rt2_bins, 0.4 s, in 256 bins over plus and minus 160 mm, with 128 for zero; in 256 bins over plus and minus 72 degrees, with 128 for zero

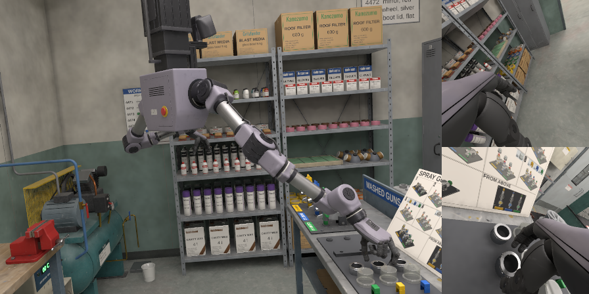R 157 -838 44, -1 1 -100, 17 -98 -1, 56, tips 15 11 124, 24 82 125, 5 82 125, -11 40 66, -27 38 60. L 401 363 283, 0 0 -100, -100 0 0, 96, tips 15 12 123, 26 -105 124, 5 -106 125, -16 -106 122, -40 -102 103. Base. Camera -892 -1358 583, 64 76 -13, 76 -65 -8

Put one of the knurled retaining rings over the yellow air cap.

0 128 128 116 128 128 128 106 128 128 128 128 128 128 128 128 128 128 128 128 128 128 128 128 128 128 128 128 128 0 128 128 128 128 128 128 128 128 128 128 128 128 128 128 128 128 128 128
